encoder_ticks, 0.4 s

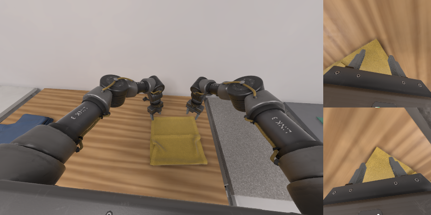R joints 86 5 -128 49 -57 21 0, 657 -176 178, -2 0 -100, -61 -79 1, 66. L joints 82 -1 -114 48 -67 10 14, 630 92 179, -2 0 -100, 79 -62 -2, 66. Torso joints 805. Base. Head 5 48. Camera 149 7 827, 66 6 -75, 9 -100 0
3027,2103,596,2606,1398,2283,2043,66,2984,2035,751,2590,1284,2162,2210,66,805,0,0,2048,2105,2594

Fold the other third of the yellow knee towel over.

3015,2083,579,2556,1401,2313,2025,66,2977,2015,735,2538,1287,2189,2186,66,805,-2,0,2048,2107,2594
